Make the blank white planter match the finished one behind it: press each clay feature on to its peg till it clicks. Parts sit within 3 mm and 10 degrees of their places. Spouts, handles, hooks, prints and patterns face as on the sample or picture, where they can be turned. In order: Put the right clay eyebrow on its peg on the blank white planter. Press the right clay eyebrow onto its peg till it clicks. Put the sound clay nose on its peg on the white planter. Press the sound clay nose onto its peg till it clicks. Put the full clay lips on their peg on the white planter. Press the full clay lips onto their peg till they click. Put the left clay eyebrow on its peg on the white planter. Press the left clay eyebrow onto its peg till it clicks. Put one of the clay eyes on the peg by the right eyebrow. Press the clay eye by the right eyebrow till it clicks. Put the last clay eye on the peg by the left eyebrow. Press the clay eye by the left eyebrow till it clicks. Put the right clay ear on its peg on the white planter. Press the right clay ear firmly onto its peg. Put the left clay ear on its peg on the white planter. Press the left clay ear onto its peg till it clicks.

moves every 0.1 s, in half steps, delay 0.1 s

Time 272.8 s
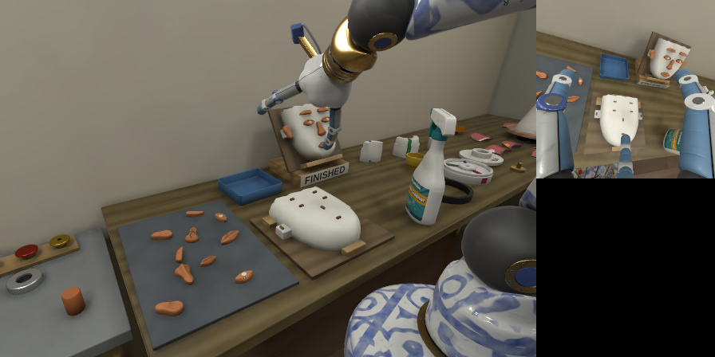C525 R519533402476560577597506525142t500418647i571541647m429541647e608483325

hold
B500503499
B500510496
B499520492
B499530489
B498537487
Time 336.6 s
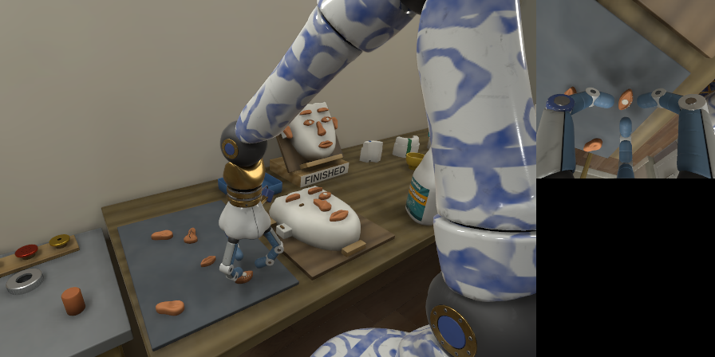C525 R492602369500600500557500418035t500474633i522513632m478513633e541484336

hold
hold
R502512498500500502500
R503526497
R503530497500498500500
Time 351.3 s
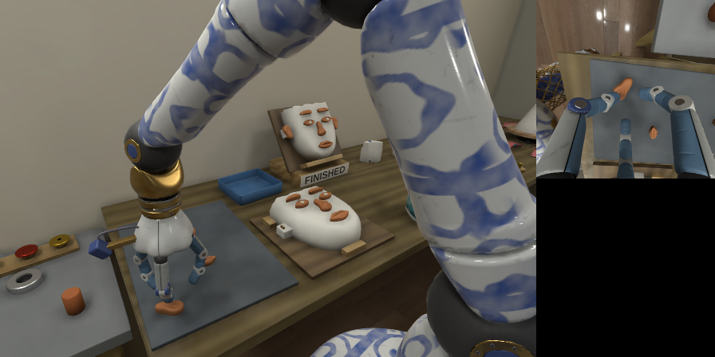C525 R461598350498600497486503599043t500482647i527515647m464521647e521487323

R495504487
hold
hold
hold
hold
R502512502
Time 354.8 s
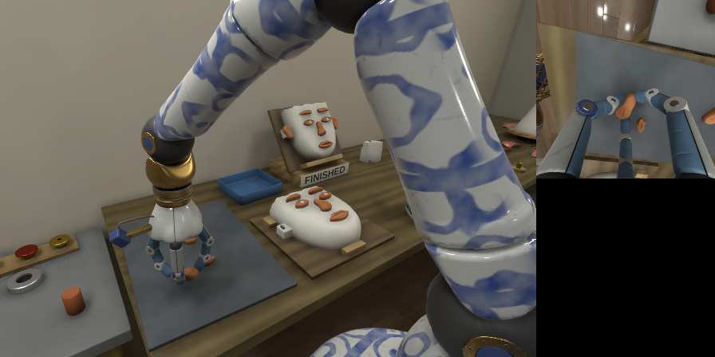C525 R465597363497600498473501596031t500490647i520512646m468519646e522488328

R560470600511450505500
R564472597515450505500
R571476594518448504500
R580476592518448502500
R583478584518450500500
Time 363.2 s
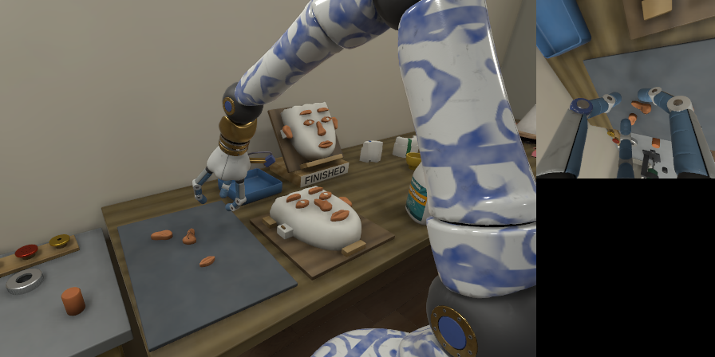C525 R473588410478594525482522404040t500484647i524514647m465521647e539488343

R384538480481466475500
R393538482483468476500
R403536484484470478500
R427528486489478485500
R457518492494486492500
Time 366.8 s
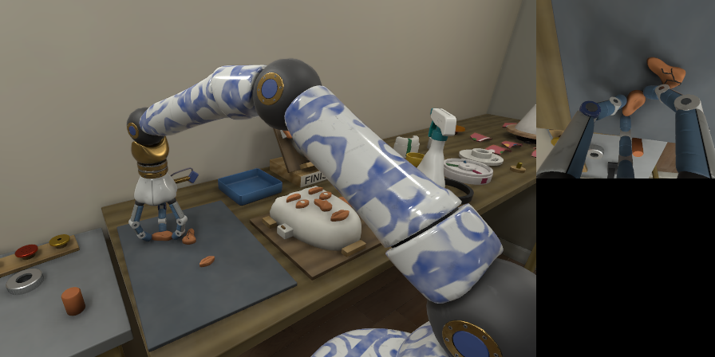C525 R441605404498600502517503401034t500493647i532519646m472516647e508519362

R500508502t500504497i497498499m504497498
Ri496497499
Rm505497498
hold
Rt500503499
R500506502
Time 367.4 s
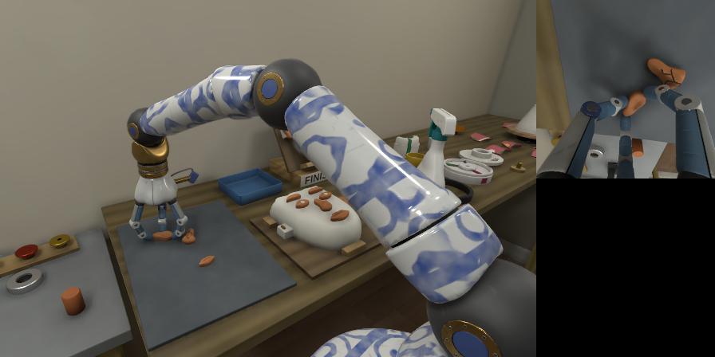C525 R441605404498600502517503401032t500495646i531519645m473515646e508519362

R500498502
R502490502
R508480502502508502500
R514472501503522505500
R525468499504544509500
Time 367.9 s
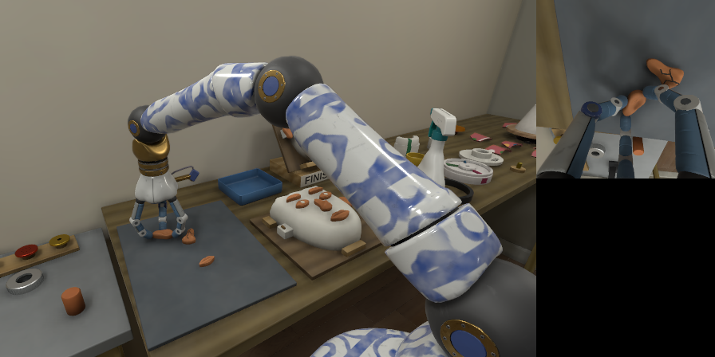C525 R441603404497600503515503401032t500495647i531518646m473515646e509518361

R535466500503564513500
R543466500504578517500
R544470498503582521500
R546474498503584525500
R548476498502584527500
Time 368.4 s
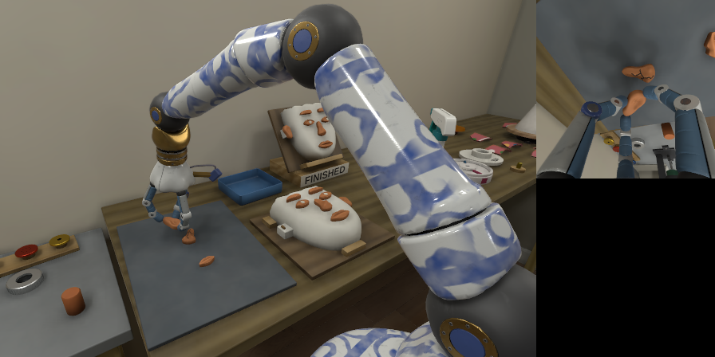C525 R450595404488599511458505409032t500495647i531518646m473515646e518502353

R549476499502584529500
R550478497499582531500
R550480497495580532500
R549482499491580531500
R549484499488580528500
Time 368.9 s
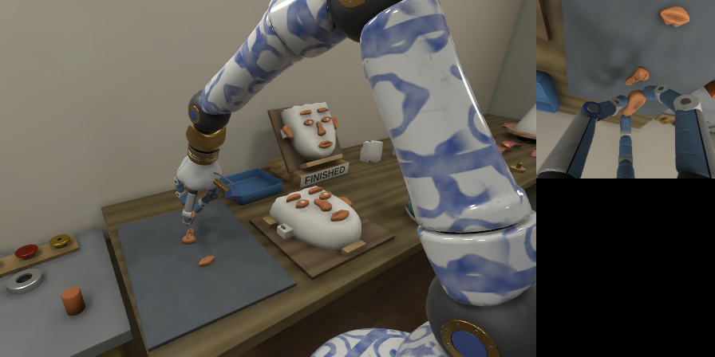C525 R462589404475593526408486463032t500495647i531518646m473515646e529489340

R549484499482578525500
R549484499477578519500
R549486501472580514500
R547486500469580509500
R549486501466582507500
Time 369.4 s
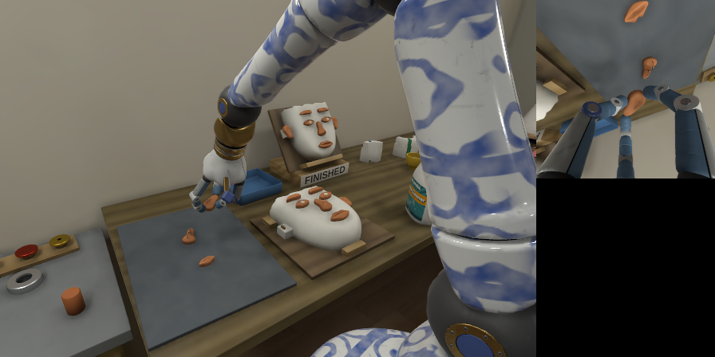C525 R475585404476593529413467536032t500495647i531518646m473515646e534484332

R549488499467582503500
R549490501469584501500
R549492499472584498500
R549492499474584496500
R549492499477584495500
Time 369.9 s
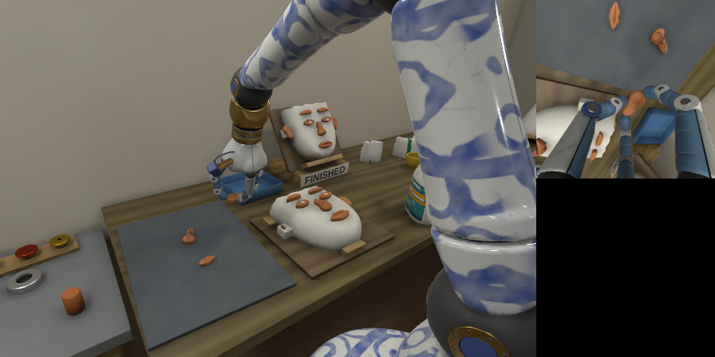C525 R489582403490598515466483592032t500495647i531518646m473515646e533485332

R549494499480586496500
R550496497484586496500
R552500495488586497500
R550504497493584496500
R544506498495578497500e495498493
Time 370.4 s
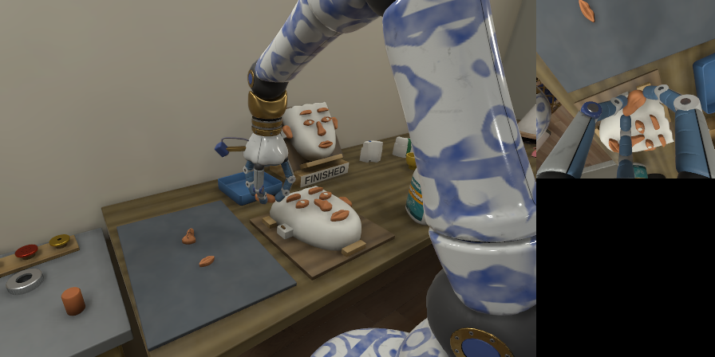C525 R502581402499600502541499591032t500495647i531518646m473515646e532485333

R531508497497562497500
R521508499498542498500
R510506500500522498500
hold
Ri495498499m504498499
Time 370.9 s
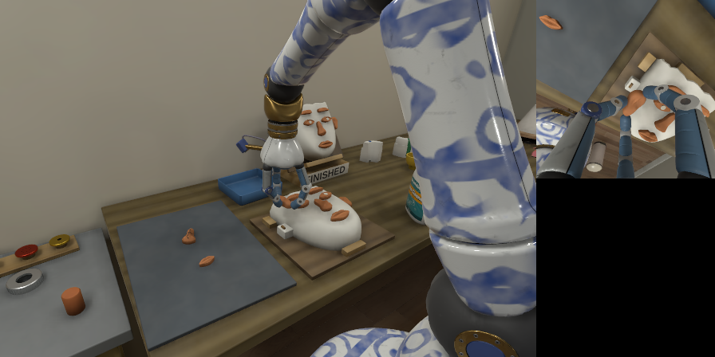C525 R510583401501600499579500562032t500495647i531518646m473515646e532485332

hold
R500502500
R502526498500490502500
R505556497500480502500
R505564497500482500500
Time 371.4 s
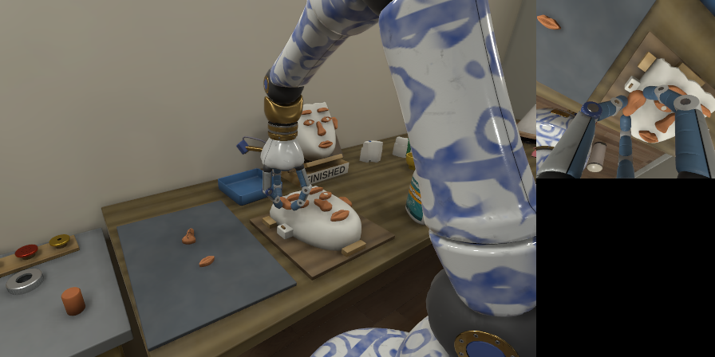C525 R510585401501600499578500563032t500495647i531519646m473516646e531485332

R500552498
R500534500
R502522500
R500514500
R500512500
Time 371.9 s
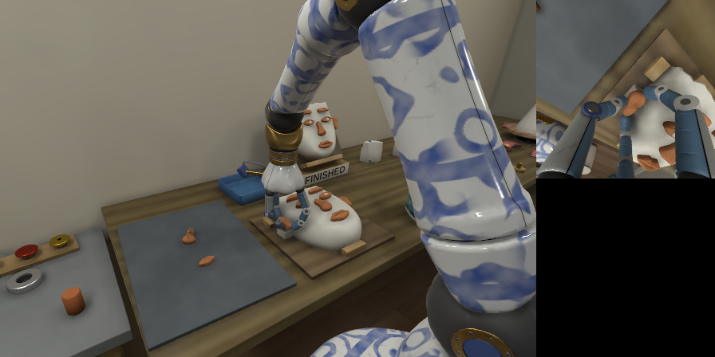C525 R511597400501600499572500569032t500495647i531519646m473516646e528488337

R500508500
R500504500
hold
hold
Rt500499500i502501500m498501500
hold
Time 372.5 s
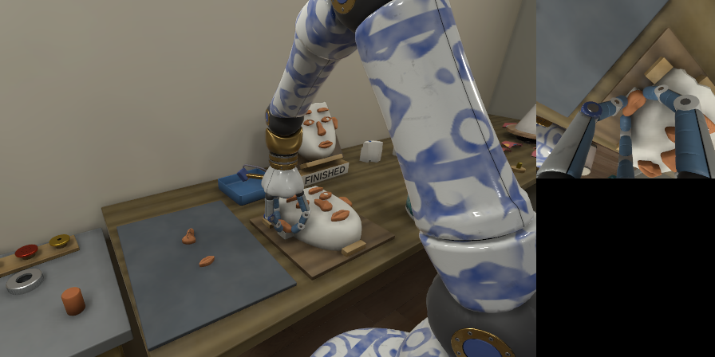C525 R510599400501600499572500569033t500495647i531519646m473516646e527489337

Ri502501500
Rt500499500i502501500m499501500
Ri502501500m498501500
Ri501501500m499501500
Rt500499500
Ri501500500m499500500
Rt500499500
Rm499500500
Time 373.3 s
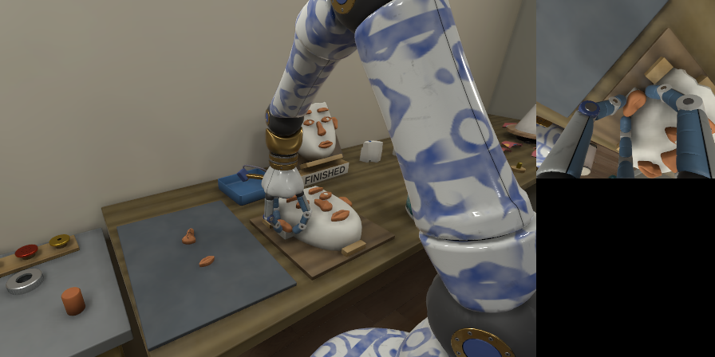C525 R510599401501600499572500569040t500492647i535520646m469517647e527489337

Rt500499499
Rt500499500
R500498500t500498500i501500500
R500486500
R503474495502500500500
R517478471511500505500
R530492449523500507500
R524506458529500509500
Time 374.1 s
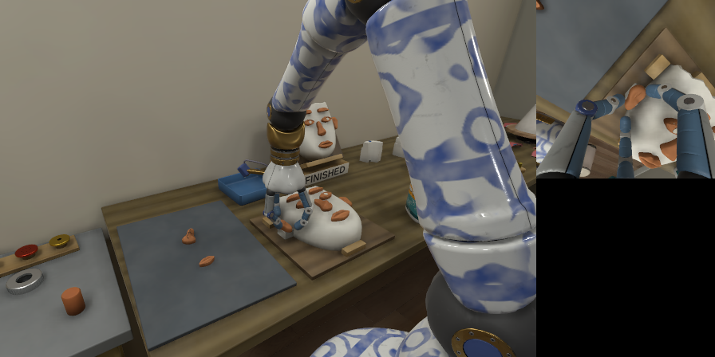C525 R512595398500600503572498569041t500490647i535520646m469517647e531486333

R511518480527500506500
R501526496518500504500
R500528500508500502500
R500530500i501500501
R500538500i499500503
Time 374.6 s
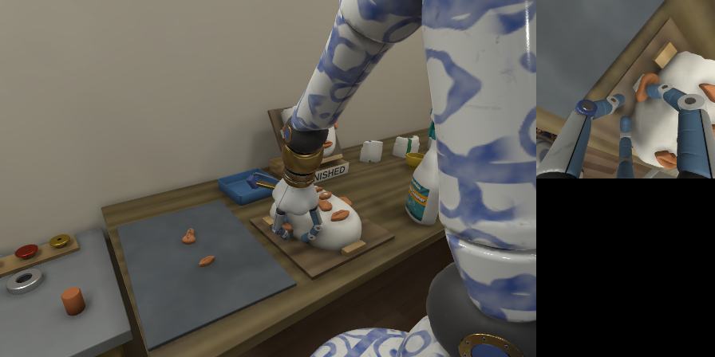C525 R514599393494597522573489568042t500490647i536520645m469517647e538481325

R500536500i494498503
R502532498i493498503
Ri493498503
hold
R502524498t500489500i485491505m506497500
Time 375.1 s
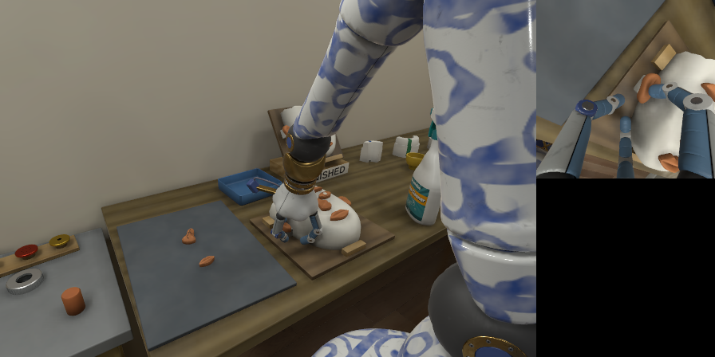C525 R514600393493596527572486568043t500490647i538522642m469517647e537481325

R502504498t500476500i488492506m501499500
R502482498t500479500i492495507m496503500
R500470498t500478500i496497504m491506500
R495458497t500486500m492505500
R484436490492500498500i504503499
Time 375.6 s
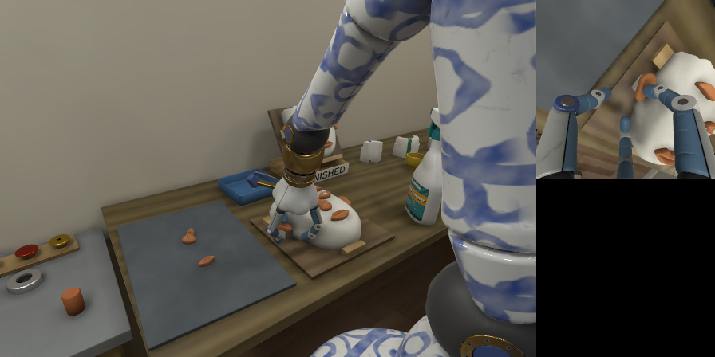C525 R514597393494597524572488568056t500466647i532518649m468519647e540481323

R469418481490500498500i505503498
R459412472484500496500
R452416467479500495500
R449426464477500495500
R451436464479500495500
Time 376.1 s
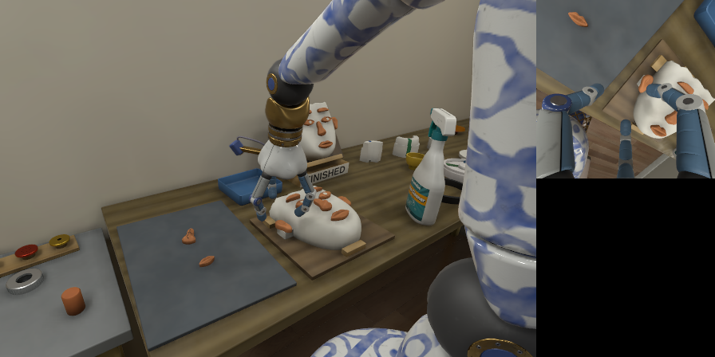C525 R507577388497599513572493569069t500457647i536521647m463522647e546479317

R461456471482500496500
R474478480488500497500
R486492489494500499500
hold
hold
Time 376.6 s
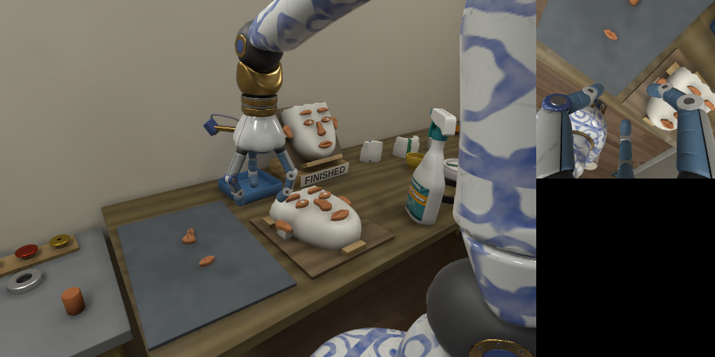C525 R498567381500600501572500569069t500457647i537521647m463522647e543479318

hold
hold
hold
hold
hold
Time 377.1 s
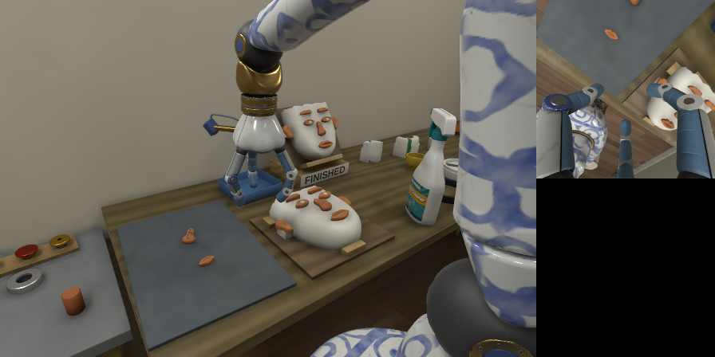C525 R498567381500600501572500569069t500457647i537521647m463522647e543479318

hold
hold
hold
hold
hold
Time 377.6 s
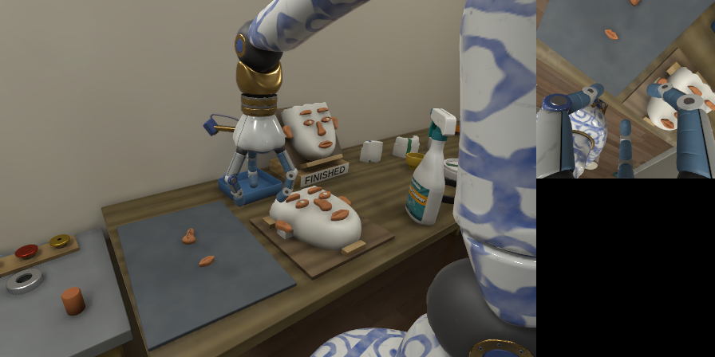C525 R498567381500600501572500569069t500457647i537521647m463522647e543479318

done
